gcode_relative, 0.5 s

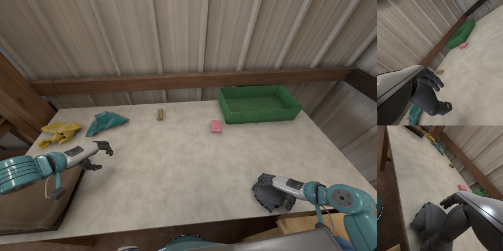R 252 -352 47, 0 0 -100, 85 52 0, 96, tips 15 -12 123, 22 106 124, 4 106 126. L 435 264 143, 21 -15 -97, -79 56 -26, 41, tips 15 -19 125, 21 -74 125, 4 -74 125. Base. Head -8 48. Camera 124 -11 632, 66 -9 -74, -14 -99 0

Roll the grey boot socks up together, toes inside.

T1 G91 G1 X-0.2 Y0.7 Z-26.9
T2 G91 G1 X0.0 Y0.0 Z0.0 A0.0 B0.0 C0.0 S40.3
